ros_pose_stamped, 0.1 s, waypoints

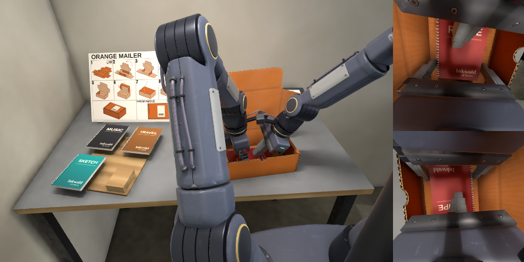R 461 -13 28, 25 43 -87, 96 1 28, 0. L 454 44 20, 4 -17 -98, -100 -1 -4, 110. Base. Camera -176 226 596, 82 -5 -58, -10 -99 -6
right_pose: {position: {x: 0.4610, y: -0.0130, z: 0.0283}, orientation: {x: -0.657, y: -0.709, z: -0.250, w: 0.057}}
right_gripper: {position: 0.0000}
left_pose: {position: {x: 0.4543, y: 0.0438, z: 0.0197}, orientation: {x: 0.708, y: -0.701, z: 0.074, w: 0.046}}
left_gripper: {position: 0.1100}
base: {forward: 0.0000, left: 0.0000, turn_left: 0.000}

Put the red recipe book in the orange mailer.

right_pose: {position: {x: 0.4615, y: -0.0139, z: 0.0215}, orientation: {x: -0.659, y: -0.708, z: -0.247, w: 0.060}}
right_gripper: {position: 0.0004}
left_pose: {position: {x: 0.4536, y: 0.0439, z: 0.0435}, orientation: {x: 0.707, y: -0.702, z: 0.077, w: 0.045}}
base: {forward: 0.0000, left: 0.0002, turn_left: 0.001}
